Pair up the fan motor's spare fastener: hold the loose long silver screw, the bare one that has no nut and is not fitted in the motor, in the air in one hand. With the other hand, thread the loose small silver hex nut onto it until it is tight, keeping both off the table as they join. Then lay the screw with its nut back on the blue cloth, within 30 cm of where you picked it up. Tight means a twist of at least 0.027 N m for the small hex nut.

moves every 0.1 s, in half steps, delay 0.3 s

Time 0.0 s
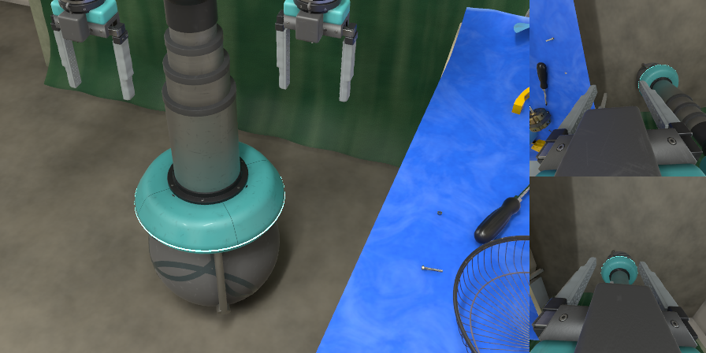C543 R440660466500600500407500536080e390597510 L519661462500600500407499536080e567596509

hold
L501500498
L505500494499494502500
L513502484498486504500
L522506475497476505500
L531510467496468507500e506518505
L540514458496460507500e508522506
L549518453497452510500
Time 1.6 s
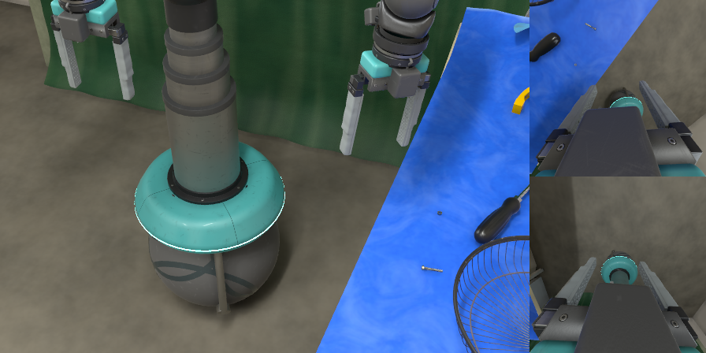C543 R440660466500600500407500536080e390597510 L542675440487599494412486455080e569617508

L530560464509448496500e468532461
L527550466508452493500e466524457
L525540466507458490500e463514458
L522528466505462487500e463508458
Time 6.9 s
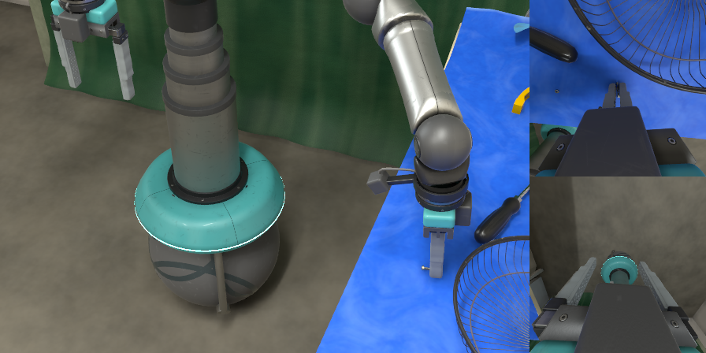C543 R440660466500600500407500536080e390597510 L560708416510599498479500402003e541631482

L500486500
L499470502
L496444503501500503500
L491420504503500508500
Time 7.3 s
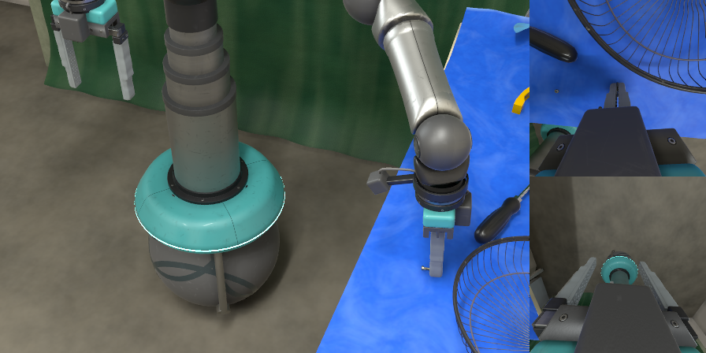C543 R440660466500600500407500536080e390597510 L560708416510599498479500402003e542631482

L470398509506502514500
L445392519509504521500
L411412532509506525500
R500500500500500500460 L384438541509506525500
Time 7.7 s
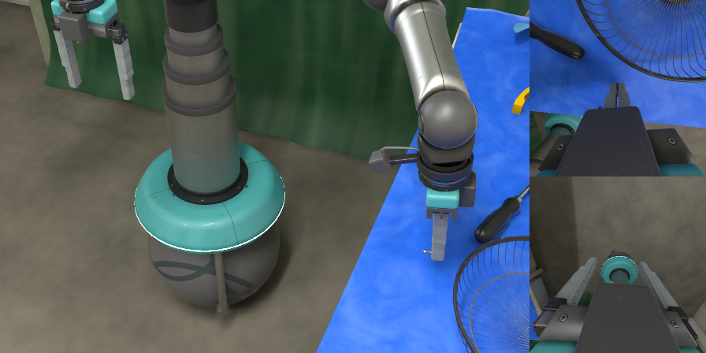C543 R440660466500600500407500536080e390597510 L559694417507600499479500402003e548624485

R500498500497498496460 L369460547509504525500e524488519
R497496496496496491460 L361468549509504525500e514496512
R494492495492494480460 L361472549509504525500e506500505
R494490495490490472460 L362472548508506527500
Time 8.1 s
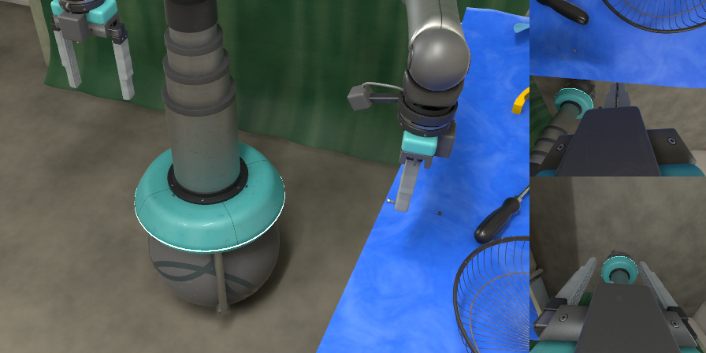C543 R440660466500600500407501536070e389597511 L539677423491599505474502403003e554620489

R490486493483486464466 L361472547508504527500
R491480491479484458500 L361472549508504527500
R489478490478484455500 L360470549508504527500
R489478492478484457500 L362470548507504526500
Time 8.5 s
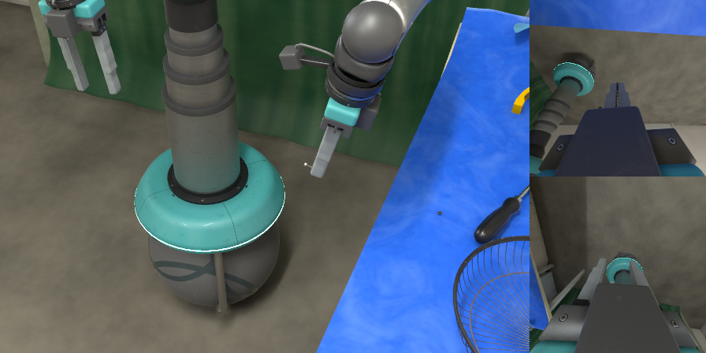C543 R439658465517598493406518530034e379601516 L510670434474596511471503404003e554620489

R489480492477486461500 L365470547508504524500
R490484493480490469500 L365470547507504526500e467510476
R494488495486494479500 L365472547507504526500e462508473
R496492498493496487500 L370474545505504525500e458514473
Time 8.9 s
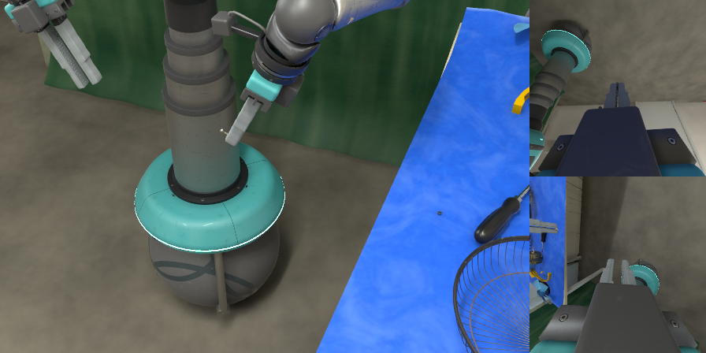C543 R437654463548586481415550513014e365611527 L481664445457589517467502405003e549623486

R498496499497498494500 L387486540504502518500
L406498532502502513500
L436504523503500508500
L463506515
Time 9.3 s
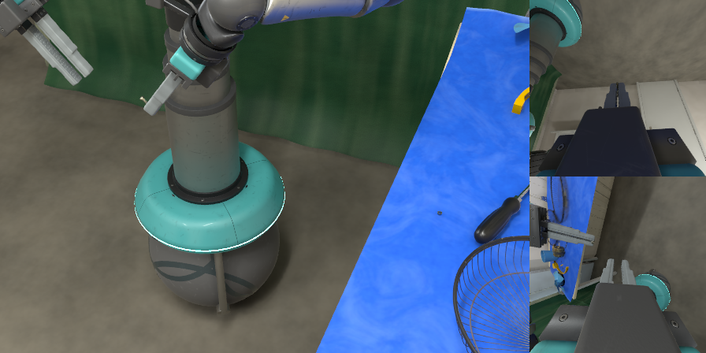C543 R435651462560576476422563504014e362615531 L453658455443579522464500407003e541626480

L483504507
hold
hold
hold
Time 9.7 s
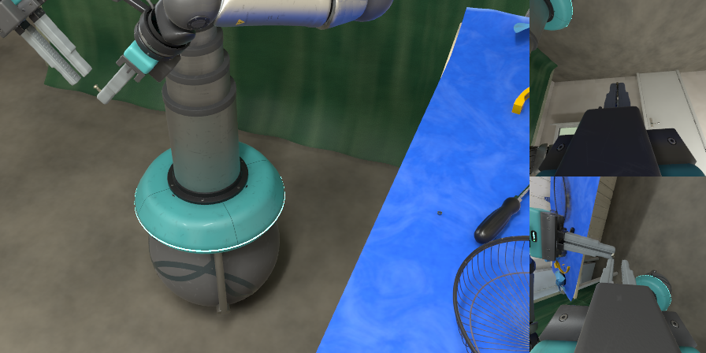C543 R435651462560576476422563504014e362615531 L441658460439576524464500407003e536628478

hold
R503502499
R506502497
R511504492502498501500
R513506489
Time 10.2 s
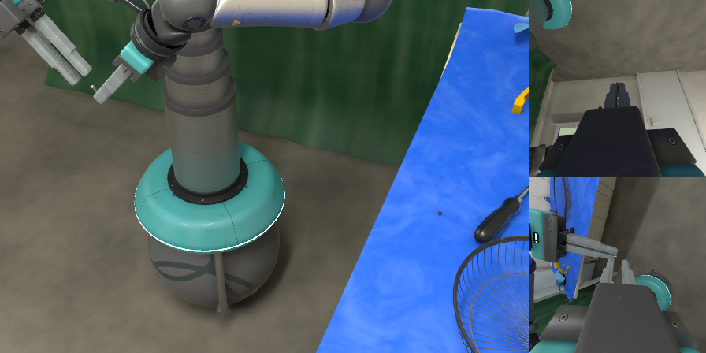C543 R436651462560576476422563504014e362615531 L441658460439576523464500407003e536628478

R514510491
R513514493
R509512496
hold
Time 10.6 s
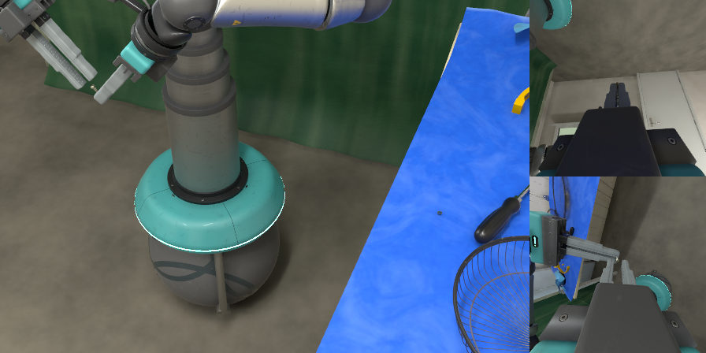C543 R438653460560577477422562504014e364615529 L441658460439576523464500407003e536628478

R503502499501500498500
hold
hold
hold
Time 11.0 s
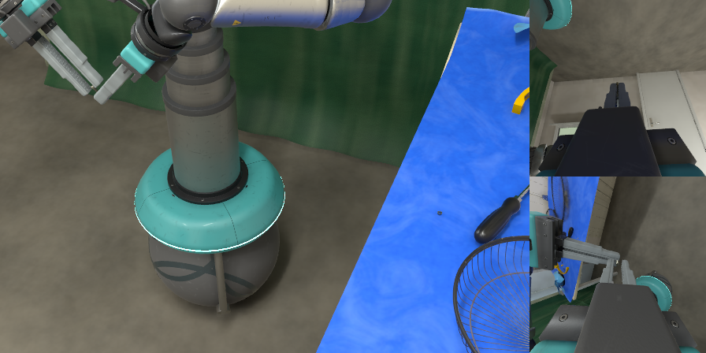C543 R439654459560576478422563504014e365616528 L441658460439576523464500407003e536628478

hold
R498500499500500500486
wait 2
R500500500
hold
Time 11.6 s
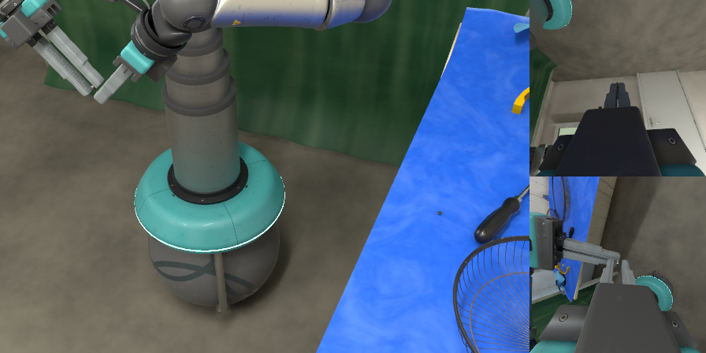C543 R439654459561576478422563504008e365616528 L441658460439576523464500407003e536628478

hold
L500500500498500499511
hold
L500500500500500500500
hold
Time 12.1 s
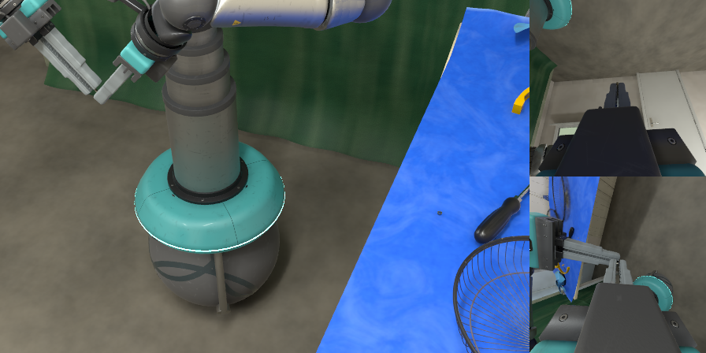C543 R439654459561576478422563504006e365616528 L441658460439576523464500407004e536628478

L506498497500500500506
L516496495
L536490487501500498500
L561486482502498496500
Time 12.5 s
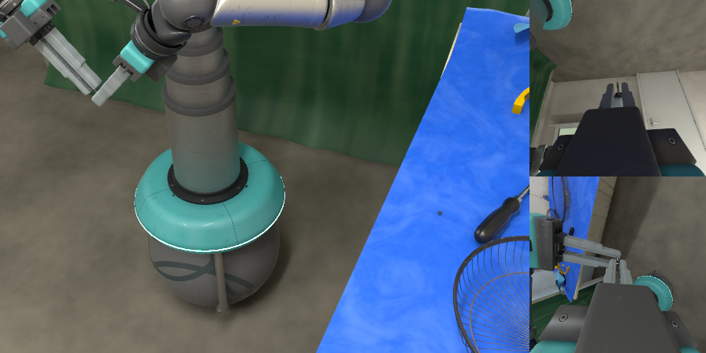C543 R439654459561576478422563504006e365616528 L441658460440576523464500407020e536628478

L588490478500494491500
L612502480500492482500
R500500500501502498500 L627512485500490478500
R500500500502506492500 L633520488500486478500
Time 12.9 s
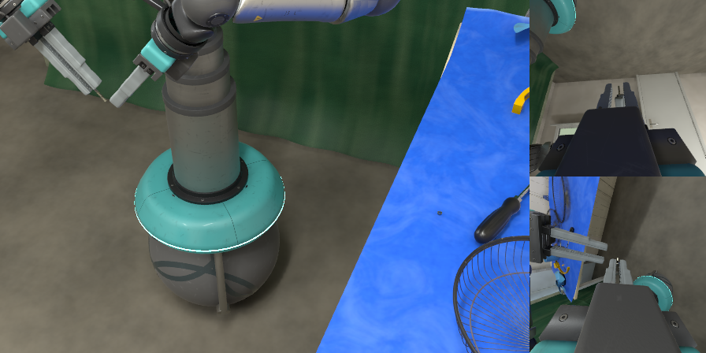C543 R439654459561576478422563504006e365616528 L454656456442578522466501406020e543625481

R502500501507514483500 L633526491500486478500
R502502501510522472500 L634528489501486476500
R502502501518528457500 L634526489500486475500
R501502503524532445500e478546543 L633526491499486477500
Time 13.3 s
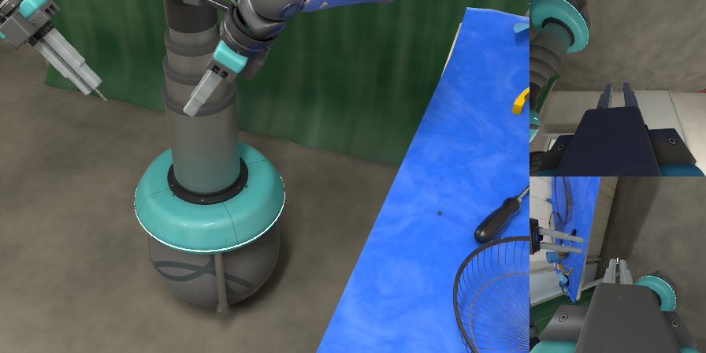C543 R440654459564573476427567509006e364618529 L481660453453587517476506403020e556621491

R501502503530534439500 L633526491499486477500
R499500502532532433500 L633526491497486476500
R499500502535526433500 L633526491497486476500
R498500504537520434500 L634526489496484478500
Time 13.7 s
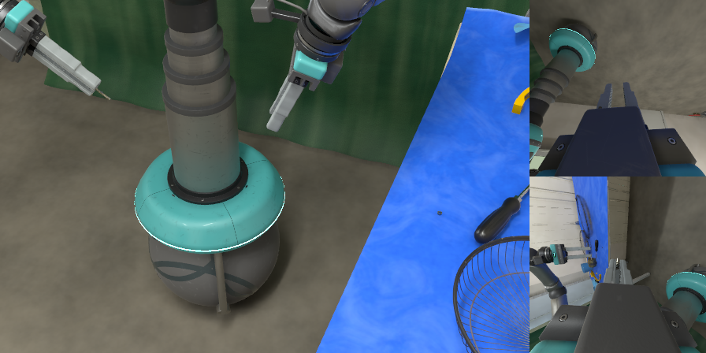C543 R440655460581550470461585536006e360628537 L510666450467594512487509401020e565617501

R498500504534514439500 L634530489496484478500
R497500501530508448500 L632536490494484477500
R499500502521504459500 L620552490494484477500
R499500502514502473500 L607574490493484478500
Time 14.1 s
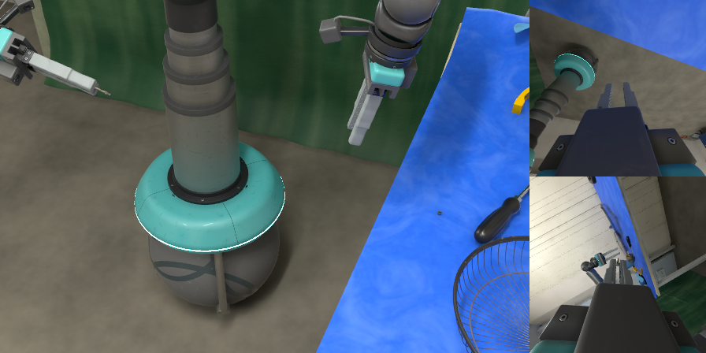C543 R439655460592516465509579561006e361643545 L539672448482598507500507400020e570613509

R499500502507500486500 L585586493494488481500
R500498500503500495500 L562582494494492486500
L539566495496494491500
L522544498
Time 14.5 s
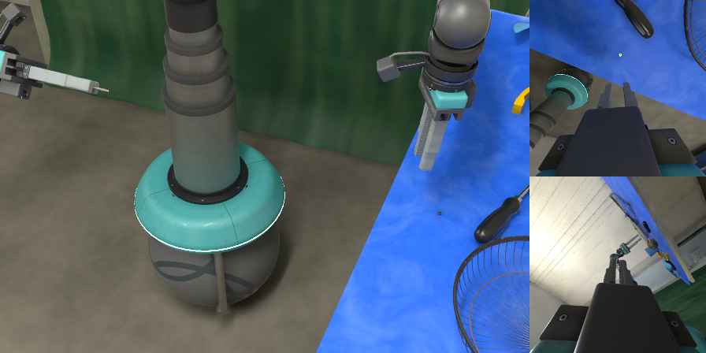C543 R439655460593500464527567569006e364650547 L562687446496600502511502401020e571613512

L512524499
hold
hold
hold
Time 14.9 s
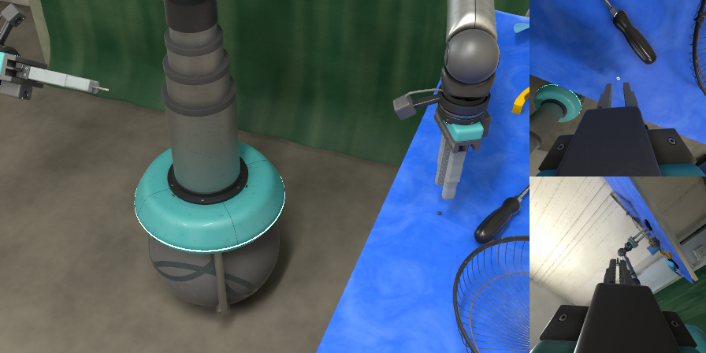C543 R439655460593500464527567569006e364650547 L568697445500600500514500401020e570615510

hold
hold
L499498497
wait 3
L500504500
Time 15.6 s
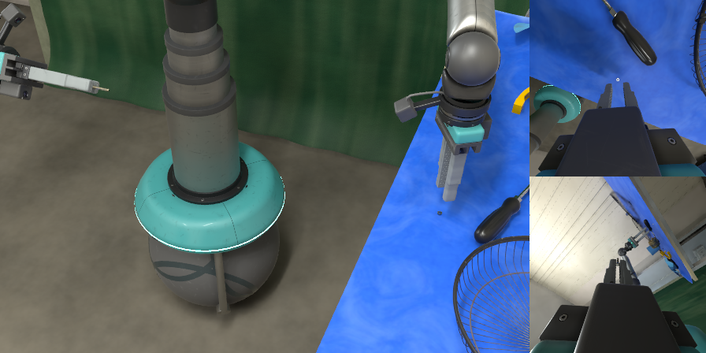C543 R439655460593500464527567569006e364650547 L568697445500600500514500401020e570615510

L497510501
L497518501
L497524501
L500532500
L500536500
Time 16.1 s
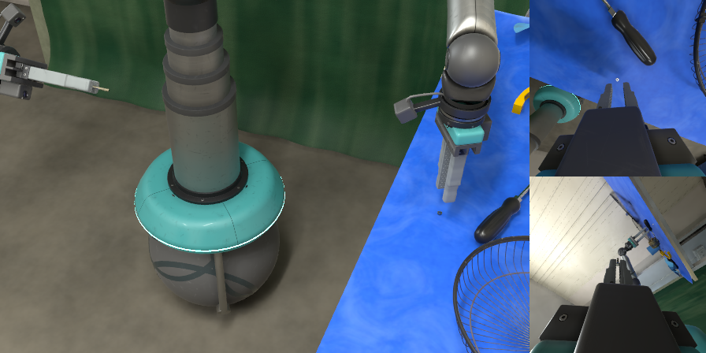C543 R439655460593500464527567569006e364650547 L567698445500600500514500401020e570616510

L498534499
L500528500
L500520500
L500512500
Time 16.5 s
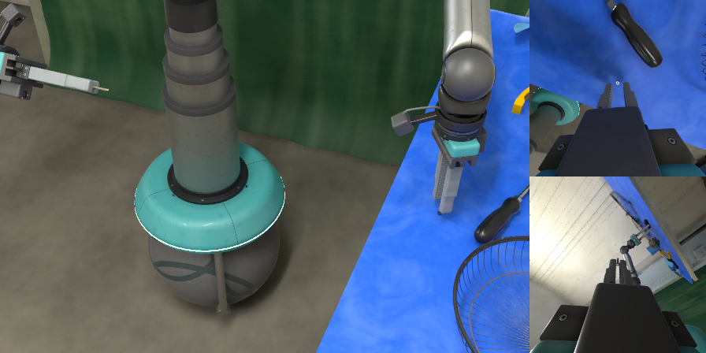C543 R439655460593500464527567569006e364650547 L567705445500600500514500401020e569618508

hold
L500504500
hold
hold
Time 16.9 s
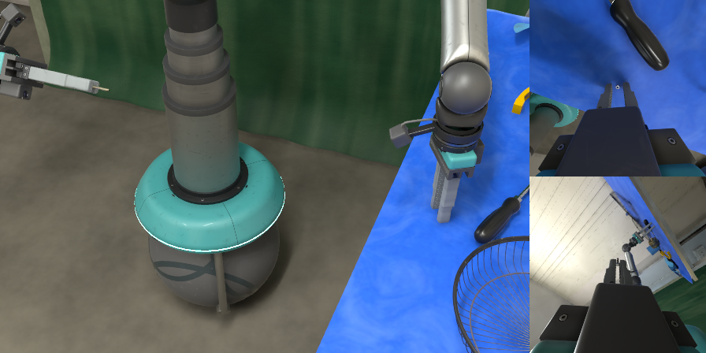C543 R439655460593500464527567569006e364650547 L567709445500600500514500401020e568619507

L500502500
L500500500500500500480
hold
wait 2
L500498500
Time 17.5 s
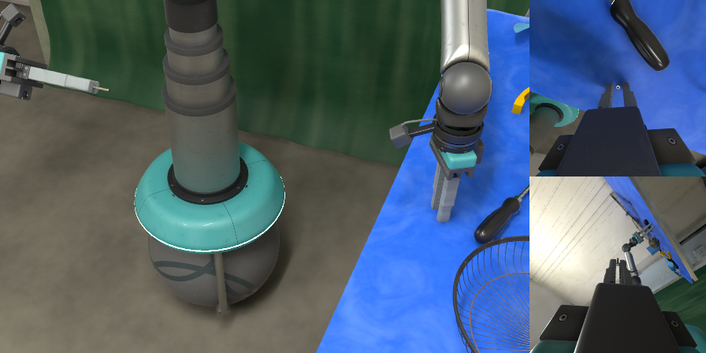C543 R439655460593500464527567569006e364650547 L567709445500600500514500401009e568620507

hold
L500498500
L500488500
L500474500
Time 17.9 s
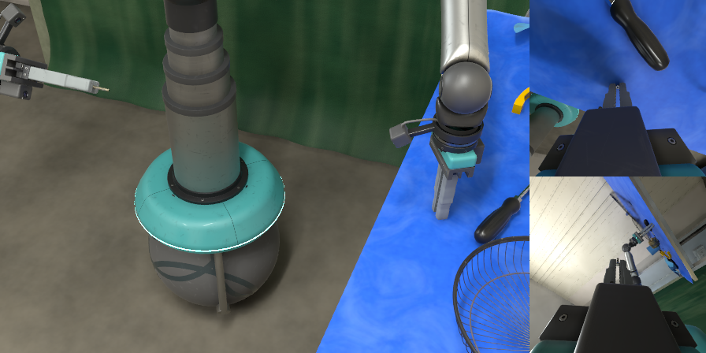C543 R439655460593500464527567569006e364650547 L567709445500600500514500401006e568619507

L497448501502498505500
L492426503505496512500
L476402503511492526500
L454392505516490538500
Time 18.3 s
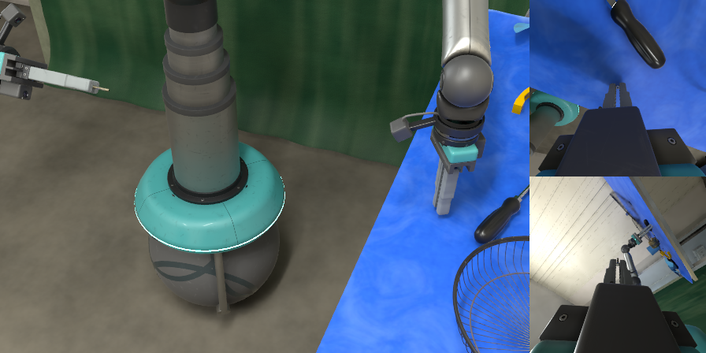C543 R439655460593500464527567569006e364650547 L567703445499600500515500401006e569617509

L417408508519488546500
L382434510521488547500
L364456510523488546500
L357466511524488544500
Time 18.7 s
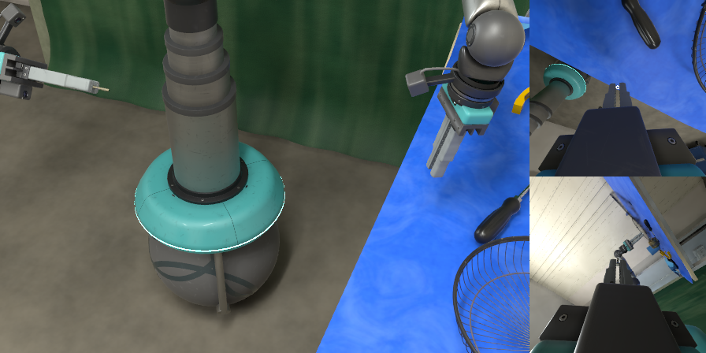C543 R439655460593500464527567569006e364650547 L557682446474596509520515403006e569615508

L358470509524488544500e487514477
L359470510526490545500e483512476
L360468508526490545500
L360468508527490543500
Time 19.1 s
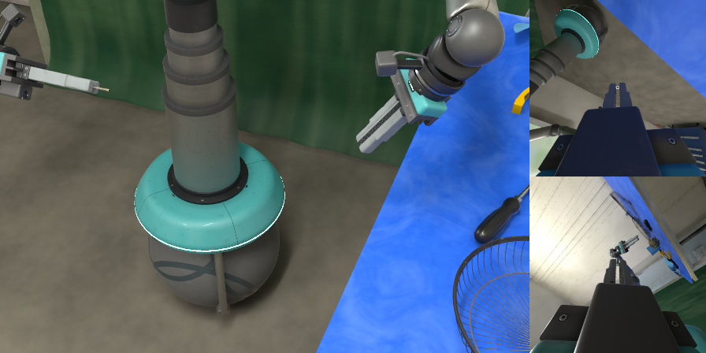C543 R439655460593500464527567569006e364650547 L527673449444580522520538410006e567618504

L362468509527492543500
L363468507527492543500
L366468507528494542500
L366468507530494543500
